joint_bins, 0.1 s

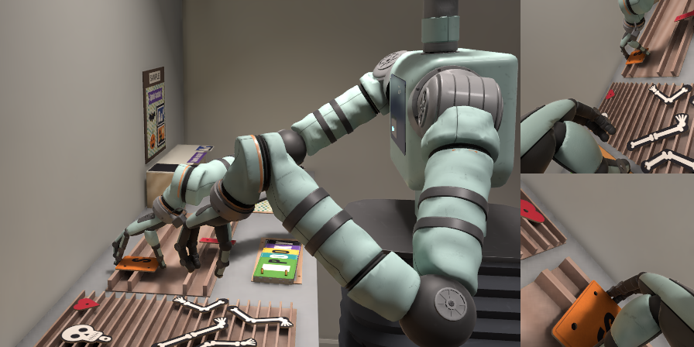R joints 59 11 -55 61 36 -75 82, 603 -1 26, 6 0 -100, 100 1 6, 81, tips 12 -11 103, 18 85 105, 4 84 105. L joints 9 42 9 128 87 -109 36, 403 304 159, 0 0 -100, -91 42 0, 32, tips 13 -17 104, 20 -62 105, 6 -62 105. Torso joints 284. Base. Camera 260 1084 505, 8 -97 -25, -100 -9 2

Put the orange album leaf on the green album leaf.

128 130 131 136 131 120 130 253 128 128 128 128 128 128 128 128 128 128 128 128 128 128 128 128 102 128 128 128 128 128 128 128 128 128 128 128 128 128
